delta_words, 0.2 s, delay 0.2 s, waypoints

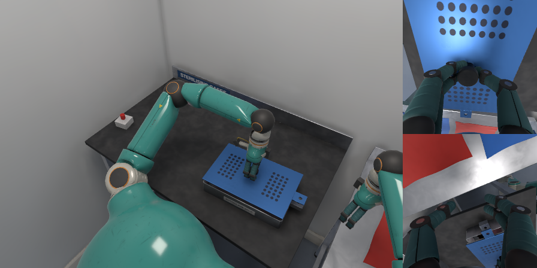R 429 759 404, 0 100 0, -84 0 -55, 52, tips 0 -35 146, 12 34 146, -12 34 147. L 159 792 591, -1 100 -4, 52 4 85, 12, tips 0 15 145, 12 -13 146, -12 -15 146. Base. Camera 895, -2 71 70, 100 3 0

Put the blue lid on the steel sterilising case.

R near 1 open 1t500500500i500500500m500500500 L down 13 away 3 cw 1 close 12t500486494i500512495m500514494 B500500500
